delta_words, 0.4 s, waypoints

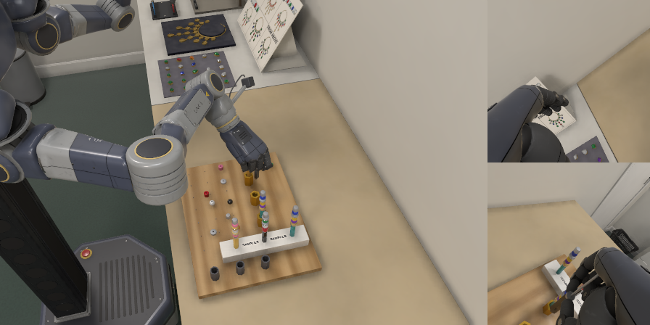R 22 765 676, 14 99 8, 68 -3 -73, 2, tips 18 34 106, 18 57 108, 7 45 63, -10 42 56, -22 41 51. L -156 558 1149, 0 100 0, -97 0 -23, 96, tips 15 12 123, 21 -106 124, 4 -106 125, -13 -107 122, -28 -104 102. Base. Camera 974, -1 74 67, 100 1 0

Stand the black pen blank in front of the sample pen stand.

R left 3 down 80 away 26 tipaway 0 close 2t501504497i501493496m500500500r500500500l501499501 L right 0 B500500500
